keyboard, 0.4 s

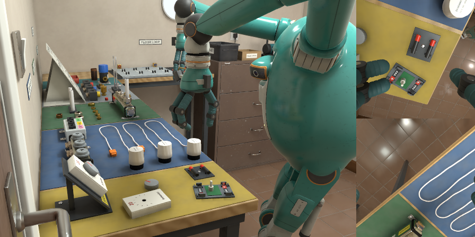R 22 196 1182, 0 100 0, -28 0 -96, 126, tips 0 -75 146, 12 74 147, -12 74 147. L 47 257 758, 0 100 -1, 79 1 61, 67, tips 0 48 146, 12 -35 137, -12 -35 137. Camera 399, 0 30 95, 100 -1 0

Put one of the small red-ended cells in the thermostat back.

L> d21 f41 w5 e11 x32 thumb 0 -14 -16 index 0 14 -1 middle 0 14 -1
